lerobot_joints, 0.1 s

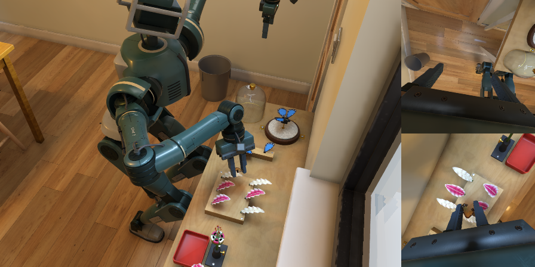R joints 111 58 -98 119 -94 97 -75, 433 -276 142, 25 -22 -94, -72 -69 -3, 25. L joints 0 120 14 102 123 -96 17, 357 421 247, 0 0 -100, 0 -100 0, 110. Torso joints 258. Base. Camera 570 -1022 1084, -23 66 -72, 94 34 0
{"right_j1.pos": 110.9, "right_j2.pos": 58.3, "right_j3.pos": -97.6, "right_j4.pos": 119.4, "right_j5.pos": -94.3, "right_j6.pos": 97.4, "right_j7.pos": -74.6, "right_grip.pos": 23, "left_j1.pos": 0.3, "left_j2.pos": 120.2, "left_j3.pos": 14.0, "left_j4.pos": 101.9, "left_j5.pos": 122.7, "left_j6.pos": -96.0, "left_j7.pos": 17.4, "left_grip.pos": 100, "t1.pos": 258.0, "forward.pos": 0.0, "left.pos": 0.0, "turn_left.pos": 0.0}

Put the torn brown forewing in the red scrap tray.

{"right_j1.pos": 112.3, "right_j2.pos": 68.8, "right_j3.pos": -98.3, "right_j4.pos": 124.4, "right_j5.pos": -98.8, "right_j6.pos": 97.9, "right_j7.pos": -80.5, "right_grip.pos": 21, "left_j1.pos": 0.3, "left_j2.pos": 120.3, "left_j3.pos": 14.0, "left_j4.pos": 101.9, "left_j5.pos": 122.7, "left_j6.pos": -96.0, "left_j7.pos": 17.4, "left_grip.pos": 100, "t1.pos": 257.8, "forward.pos": -0.1, "left.pos": -0.1, "turn_left.pos": 0.0}
